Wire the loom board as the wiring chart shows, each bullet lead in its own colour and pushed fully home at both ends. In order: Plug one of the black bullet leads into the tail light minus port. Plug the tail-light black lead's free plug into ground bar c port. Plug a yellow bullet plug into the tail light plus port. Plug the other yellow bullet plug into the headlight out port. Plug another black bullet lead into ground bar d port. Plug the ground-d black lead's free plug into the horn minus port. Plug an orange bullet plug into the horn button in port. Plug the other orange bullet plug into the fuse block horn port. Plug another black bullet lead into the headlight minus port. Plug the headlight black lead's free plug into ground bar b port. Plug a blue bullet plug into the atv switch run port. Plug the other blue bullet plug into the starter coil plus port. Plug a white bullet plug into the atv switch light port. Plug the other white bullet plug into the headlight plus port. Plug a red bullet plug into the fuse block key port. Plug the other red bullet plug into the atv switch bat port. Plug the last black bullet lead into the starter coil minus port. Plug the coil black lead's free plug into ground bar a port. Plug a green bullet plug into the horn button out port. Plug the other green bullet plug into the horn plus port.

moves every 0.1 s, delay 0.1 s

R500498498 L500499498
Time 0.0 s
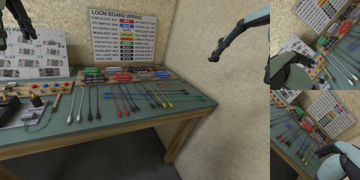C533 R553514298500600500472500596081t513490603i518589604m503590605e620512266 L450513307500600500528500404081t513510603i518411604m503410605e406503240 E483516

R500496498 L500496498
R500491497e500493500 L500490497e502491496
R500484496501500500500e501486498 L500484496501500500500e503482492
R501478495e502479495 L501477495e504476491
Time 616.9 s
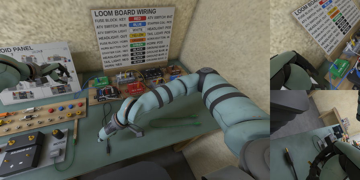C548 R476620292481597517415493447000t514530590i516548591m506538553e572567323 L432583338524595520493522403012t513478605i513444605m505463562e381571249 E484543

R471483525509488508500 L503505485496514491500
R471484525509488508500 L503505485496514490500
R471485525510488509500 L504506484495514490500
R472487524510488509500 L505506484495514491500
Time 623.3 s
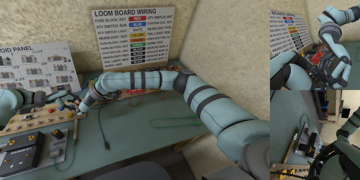C548 R446608317436571529459500409000t515530590i516547591m506538552e554570323 L443603318564576484449526418012t513478605i513443605m505463562e385591237 E484543

hold
Lm501500501
hold
hold
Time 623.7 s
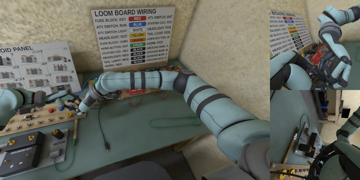C548 R446608317436571529459500409000t515530590i516547591m506538552e554570323 L443603318563576484449526418012t513478605i513443605m505464563e385591237 E484543

hold
hold
hold
Lm499500500
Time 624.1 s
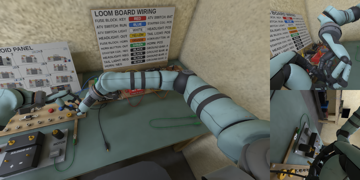C548 R446608317436571529459500409000t515530590i516547591m506538552e554570323 L443603318564576484449526418012t513478605i512443605m506464563e385591237 E484543

hold
hold
hold
hold
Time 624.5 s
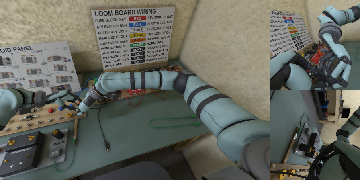C548 R446608317436571529459500409000t515530590i516547591m506538552e554570323 L443603318564576484449526418012t513478605i512443605m505464563e385591237 E484543

Lm500500499
hold
hold
hold
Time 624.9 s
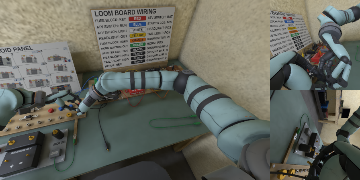C548 R446608317436571529459500409000t515530590i516547591m506538552e554570323 L443603318563576484449526418012t513478605i512443605m505463562e385591237 E484543

hold
Lm500500501
hold
hold
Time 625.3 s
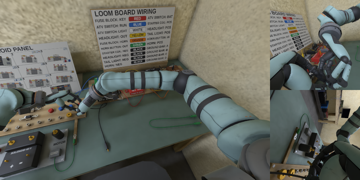C548 R446608317436571529459500409000t515530590i516547591m506538552e554570323 L443603318563576484449526418012t513478605i512443605m505464562e385591237 E484543

hold
hold
hold
hold
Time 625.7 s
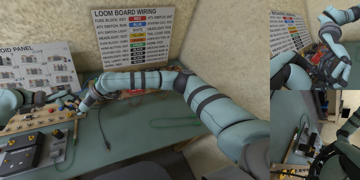C548 R446608317436571529459500409000t515530590i516547591m506538552e554570323 L443603318563576484449526418012t513478605i512443605m505464562e385591237 E484543

hold
hold
hold
hold
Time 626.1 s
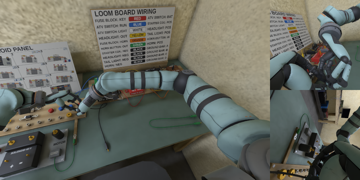C548 R446608317436571529459500409000t515530590i516547591m506538552e554570323 L443603318563576484449526418012t513478605i512443605m505464562e385591237 E484543

L504498499t500495500i500504500
L506498498t500494500i500505500
Lt500494500
Lt500494500i501505500
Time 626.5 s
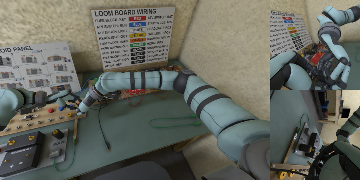C548 R446608317436571529459500409000t515530590i516547590m506538552e554570323 L444603317563576484449526418007t513474605i513447605m505464562e385591237 E484543

Lt500494500i501505500
Lt500495500i500504500
Li500502500
Lt500493498i501508498m500500499
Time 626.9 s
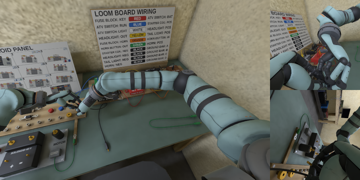C548 R446608317436571530459500409000t515530590i516547590m506538552e554570323 L444603317564576484449526418001t513470605i513449606m505464562e385591237 E484543

Lt501488496i502513496m500500498
Lt502485494i503516494m500500497
Lm500500497
Lt501486495
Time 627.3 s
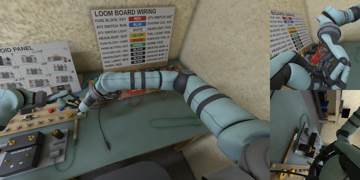C548 R446608317435570530459500409000t515530590i516547590m506538552e554570323 L444603317563576484449526418000t513469605i513450606m505463560e385591237 E484543

Li502515495m500500497
hold
hold
Lm500500497
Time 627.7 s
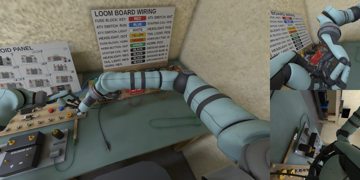C548 R446608317436571530459501409000t515530590i516547590m506538552e554570323 L444603317564576484449526418000t513469605i513450606m505463557e385591237 E484543

hold
Rt502514492i502487493
Rt501505498i501495498 Lm500499498
Rt500499500i500500501
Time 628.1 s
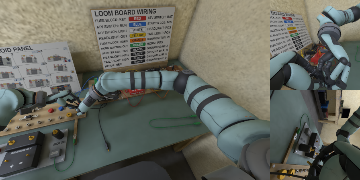C548 R446608317436571530459500409000t515530590i516547591m506538552e554570323 L444603317564576484449526418000t512469605i513450606m505463554e385591237 E484543

Rt500499500i500501500
Rt500498499i500501499
Ri500502499
Rt499495500i499506499m500500502
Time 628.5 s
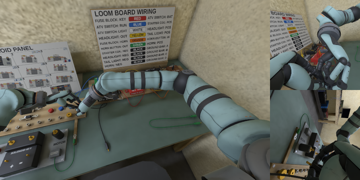C548 R446608317436571530459500409004t515527590i516550591m506538552e554570323 L444603317564576484449526418000t512469605i513450606m505462553e385591237 E484543

Rt499494501i498508500m500499505
Rt499496500m500499507
Ri499503501m500499506
Rm500500505
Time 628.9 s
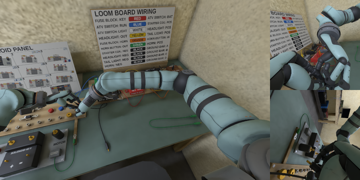C548 R446608317436571529459500409012t515522590i514557591m506536558e554570323 L444603317563576484449526418000t512469605i513450606m505462553e386591237 E484543

hold
Rm500500502
hold
R502498499 L501497500
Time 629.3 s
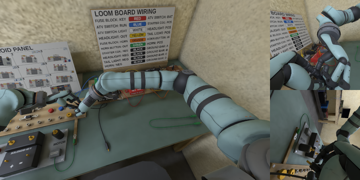C548 R446608317436571529459500409012t514522590i514557592m506536562e554570323 L444603317563576484449526418000t512469605i513450606m505462553e386591237 E484543

R507497496 L499490504500498503500
R513497493 L498484509501497507500
R520495487t500500501 L500482517501495511500
R524493481 L503483524501493514500
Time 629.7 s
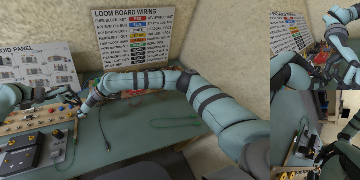C548 R449608315436571530459501409012t514522590i514557592m506536562e557569323 L443599321559580486450523417000t512469605i513450606m505462553e385588239 E484543

R524490474 L506485531502492515500
R523488469 L508488537502492515500
R520486465e513483502 L510492541502493515500
R516487465 L511496544502493515500
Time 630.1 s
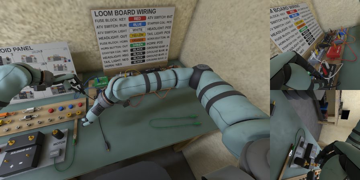C548 R459604304436570530458501409012t514522591i514557592m506536562e566565324 L445595336541591493455513412000t512469605i513450606m505462553e385578252 E484543

R509491477 L512499546502492515500
L514502547502492516500
R501498498 L514505546502492516500
L514509545503492516500
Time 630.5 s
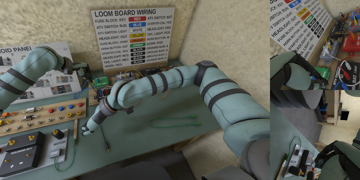C548 R462601296436571530459501409012t514522591i514557592m506536562e568561324 L449596357519598498463506407000t512469605i513450606m505462553e397571270 E484543

L514513541503493516500
L514517537502493515500
L512522532502494513500
L510527526502495510500
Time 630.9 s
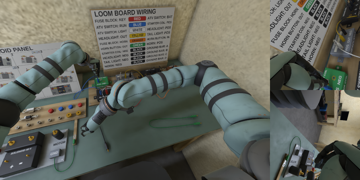C548 R462601296436571529459500409012t514522591i514557592m506536562e567561324 L454603375497600501472500404000t512469605i513450606m505462553e415566284 E484543

L506528517502497506500
L503526508
L501516502
hold
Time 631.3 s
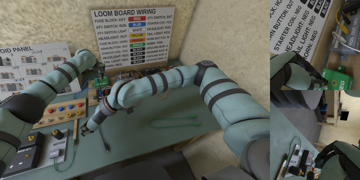C548 R462601296436571529459500409012t514522591i514557592m506536562e567561324 L455614382490599502476500403000t512469605i513450606m505462553e429568289 E484543

hold
L500499497
hold
hold
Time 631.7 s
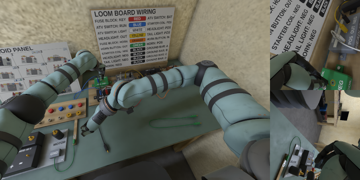C548 R462601296436571529459500409012t514522591i514557592m506536562e567561324 L456615382490599503476500403000t512469605i513450606m505462553e429568289 E484543

hold
hold
R499499498
hold
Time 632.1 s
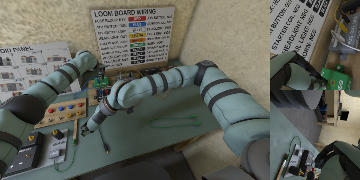C548 R462601296436571529459500409012t514522591i514557592m506536562e567561324 L456615382490599503476500403000t512469605i513450606m505462553e429568289 E484543

hold
hold
L499496497502500495500
L498495497503500490500
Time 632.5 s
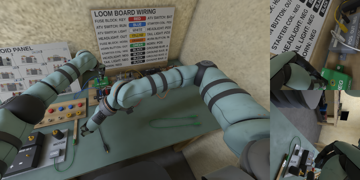C548 R462601296436571529459500409012t514522591i514557592m506536562e567561324 L456615382491600503476501403000t512469605i513450606m505462553e429568289 E484543

L497495497504500489500
L497496497504500489500
L499499497
L500502498501500498500
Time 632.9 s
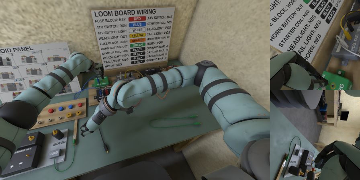C548 R462601296436571529459500409012t514522591i514557592m506536562e567561324 L455614382506599508477510403000t512469605i513450606m505462553e423572286 E484543

hold
hold
hold
hold
L501502498
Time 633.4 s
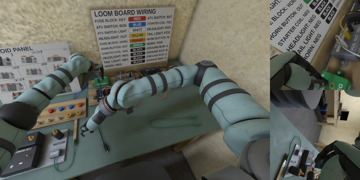C548 R462601296436571529459500409012t514522591i514557592m506536562e567561324 L455615381507599509477510403000t512469605i513450606m505462553e422573285 E484543

L501505498t503485495i502514495
L501505498
L501503499
L500503499
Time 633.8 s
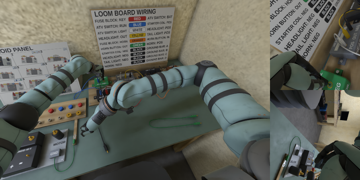C548 R462601296436571529459500409012t514522591i514557592m506536562e567561324 L455617381507599509477510403000t513469605i513450606m505462553e423574285 E484543

L500503498
L501503498
L501503498
L500503498
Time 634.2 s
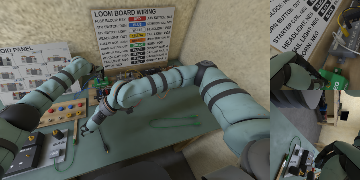C548 R462601296436571529459500409012t514522591i514557592m506536562e567561324 L455618382507599509477510403000t513469605i513450606m505462553e424574285 E484543

hold
hold
L500503499t502483494i503516494
L499505499t502481492i503519492
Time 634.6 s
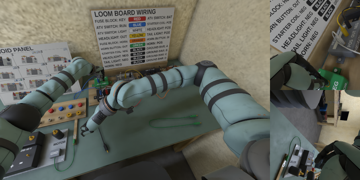C548 R462601296436571529459500409012t514522591i514557592m506536562e567561325 L455619382507599509477511403000t513469605i513450606m505462553e424575286 E484543

Lt502480492
hold
Lt504484494
Li492513494
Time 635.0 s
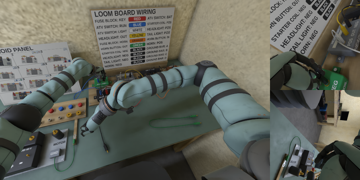C548 R462601296436571529459500409012t514522591i514557592m506536562e567561324 L455620382507599509477510403000t508462602i525455605m505462553e424575285 E484543

L500500498
hold
hold
hold
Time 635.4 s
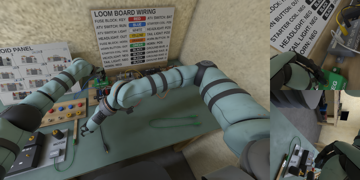C548 R462601296436571529459500409012t514522591i514557592m506536562e567561324 L455620382507599509477510403000t504459601i522455605m505462553e424575285 E484543

hold
hold
hold
hold
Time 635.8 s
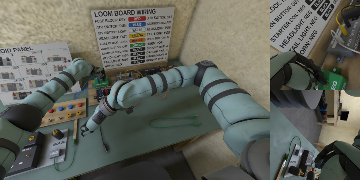C548 R462601296436571529459500409012t514522591i514557592m506536562e567561324 L455620382507599509477510403000t504459601i522455605m505462553e424575285 E484543

hold
hold
hold
hold
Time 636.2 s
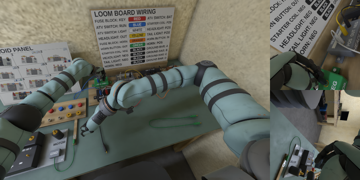C548 R462601296436571529459500409012t514522591i514557592m506536562e567561324 L455620382507599509477510403000t504459601i522455605m505462553e424575285 E484543

hold
hold
hold
hold
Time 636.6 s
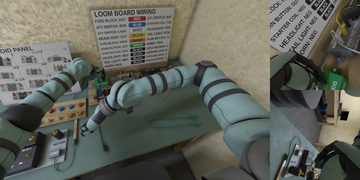C548 R462601296436571529459500409012t514522591i514557592m506536562e567561324 L455620382507599509477510403000t504459601i522455605m505462553e424575285 E484543

hold
hold
L498498498t510492497i495513494
L498497498t509501501i493504498m500500503
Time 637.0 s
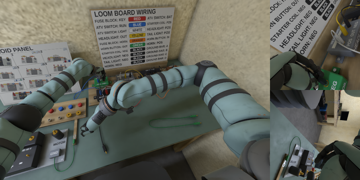C548 R462601296436571529459500409012t514522591i514557592m506536562e567561324 L455620382507599509477510403000t504459601i522455605m505462553e424575285 E484543

Lt508512503i492495500m500502506
L498498498499500501500t509514503i493492500m500500507
L500498499496499507500t510511502m500500506
L503497501493499512500t507508500i498497499m500499507
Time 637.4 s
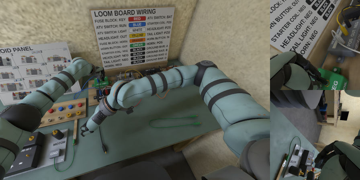C548 R462601296436571529459500409012t514522591i514557592m506536562e567561324 L455620382507599508477510403001t509470604i514448606m505464558e424575285 E484543

L503497500495500509500t502503500i498499499m500500506
L502497499498500504500t499500500i499500499
Li499501500m499500503
Li500502500
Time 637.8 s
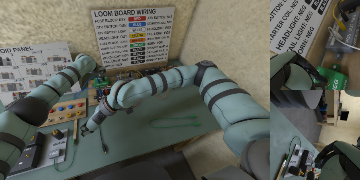C548 R462601296435571529459500409012t514522591i514557592m506536562e567561324 L455619382495600501477500403010t514477604i512444605m506463564e431570288 E484543

L500498498500499500500
L501498498500493500500t500499500m500500499
L501498499500486500500i500502500
L501498499500483500500
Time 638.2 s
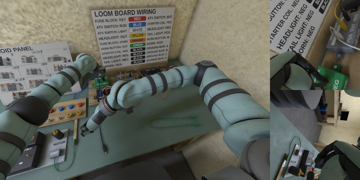C548 R462601296436571529459500409012t514522591i514557592m506536562e567561324 L456619382495600501481500402009t513476605i513445605m505464565e431570289 E484543

L501498499500483500500
L501498499500483500500m500500499
L500498499500484500500
L500498499501491500500
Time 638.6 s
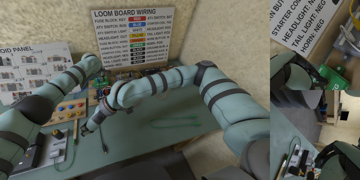C548 R462601296436571529459500409012t514522591i514557592m506536562e567561324 L456619383495600499507500400007t513475605i513447605m505464564e435569289 E484543

Lm500499499
hold
hold
hold
L500498498500492500500t500497500i500503500
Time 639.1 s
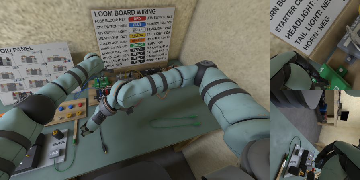C548 R462601296436571529459500409012t514522591i514557592m506536562e567561324 L456619383495600500515501401007t513475605i513447605m505463562e436569290 E484543

L500498499500486500500t500494500i501505500
L501498499500491500500
L501498498500497501500t500495500i501505500
Lt500497499i500502499
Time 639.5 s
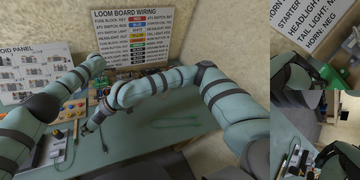C548 R462601296436571529459500409012t514522591i514557592m506536562e567561324 L456619383495600499527500404003t513472605i513450606m505463562e439568290 E484543

Lt501492498i501507498m500501499
Lt501487496i502512496m500500497
Lt501485495i502514495
Lm500500497
